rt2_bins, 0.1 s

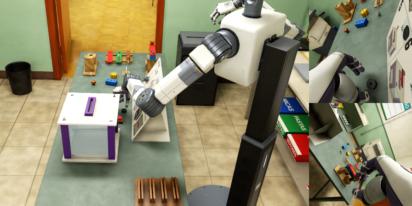R 429 -380 424, 42 -10 -90, 52 84 15, 22, tips 15 28 124, 24 65 125, 6 66 125, -10 41 66, -21 39 59. L 587 217 64, 0 -1 -100, -97 26 0, 43, tips 15 -18 124, 24 -76 125, 7 -76 125, -10 -40 66, -22 -39 60. Base. Camera -586 1365 1134, 54 -64 -54, -75 -66 5

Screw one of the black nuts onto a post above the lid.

0 128 128 128 128 128 128 196 128 128 128 128 128 128 128 128 128 128 128 128 128 128 128 128 128 128 128 128 127 142 128 128 128 128 128 128 128 128 128 128 128 128 128 128 128 128 128 128
